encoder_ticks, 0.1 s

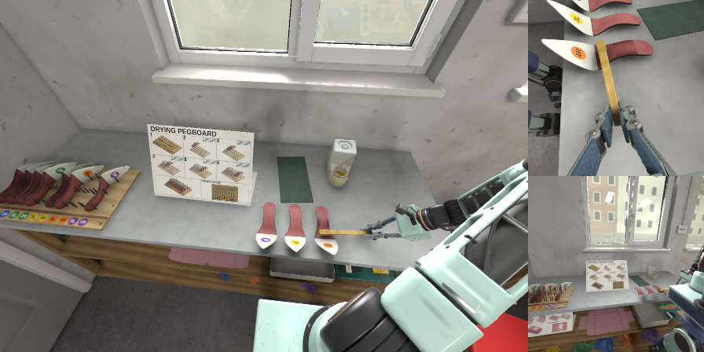R joints 52 56 6 101 32 50 10, 393 -195 39, 12 58 -81, 98 4 18, 13. Torso joints 408. Base. Head 6 49. Camera -2 142 762, 66 7 -75, 10 -99 0
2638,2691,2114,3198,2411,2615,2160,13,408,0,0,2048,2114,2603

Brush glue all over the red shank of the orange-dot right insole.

2627,2678,2127,3240,2426,2582,2157,9,408,0,0,2048,2112,2602
